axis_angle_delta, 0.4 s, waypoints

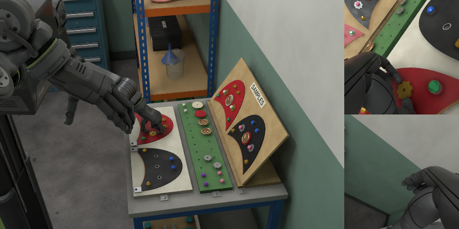R 365 -389 546, 0 0 -100, 100 0 0, 81, tips 13 -10 103, 18 89 104, 3 90 105, -11 90 102, -24 88 86. L 368 226 2, 0 0 -100, -98 18 0, 17, tips 14 -18 91, 14 -58 92, 5 -38 54, -9 -35 48, -18 -35 44. Base. Camera 517 -872 923, -5 80 -60, 100 5 -2

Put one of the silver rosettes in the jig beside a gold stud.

right position: 0.0 0.0 0.0
left position: 1.7 -1.1 3.1; rotation: -0.56 -0.35 -0.75 0.3; gripper: 2.5; thumb: -0.1 0.4 0.0; index: -0.1 -0.7 0.0; middle: 0.0 0.1 0.7; ring: 0.0 0.0 0.4; little: 0.1 0.2 0.5
base: 0.0 0.0 0.0
